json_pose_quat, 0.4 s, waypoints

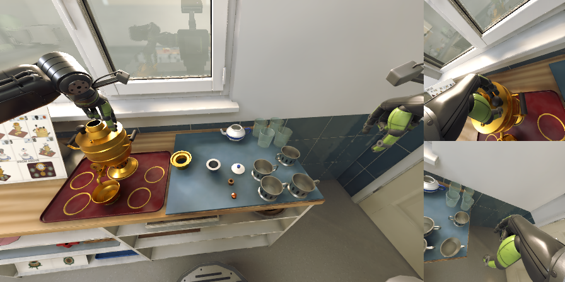R 341 -441 303, -1 -1 -100, 88 -48 0, 38, tips 15 10 124, 15 84 125, 6 43 74, -10 40 66, -22 39 60. L 551 297 247, -1 1 -100, -90 -45 1, 28, tips 15 -25 124, 24 -68 125, 6 -69 125, -10 -41 63, -22 -39 57. Base. Head -6 42. Camera 104 -9 544, 74 -7 -67, -10 -100 0
{"right": {"position": [0.341, -0.441, 0.303], "rotation": [0.002, 0.861, 0.508, -0.005], "gripper": 0.038, "thumb": [0.015, 0.010, 0.124], "index": [0.015, 0.084, 0.125], "middle": [0.006, 0.043, 0.074], "ring": [-0.010, 0.040, 0.066], "little": [-0.022, 0.039, 0.060]}, "left": {"position": [0.551, 0.297, 0.247], "rotation": [0.001, -0.850, 0.527, 0.007], "gripper": 0.028, "thumb": [0.015, -0.025, 0.124], "index": [0.024, -0.068, 0.125], "middle": [0.006, -0.069, 0.125], "ring": [-0.010, -0.041, 0.063], "little": [-0.022, -0.039, 0.057]}, "base": [0.000, 0.000, 0.000], "head": [-0.099, 0.735]}

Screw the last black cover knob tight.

{"right": {"thumb": [0.015, 0.011, 0.124], "index": [0.015, 0.083, 0.125], "middle": [0.006, 0.043, 0.075], "little": [-0.021, 0.039, 0.060]}, "left": {"position": [0.551, 0.297, 0.246], "rotation": [0.000, -0.849, 0.529, 0.004], "gripper": 0.026, "thumb": [0.015, -0.028, 0.124], "index": [0.024, -0.066, 0.125], "middle": [0.006, -0.066, 0.125], "ring": [-0.010, -0.040, 0.066], "little": [-0.021, -0.039, 0.059]}}
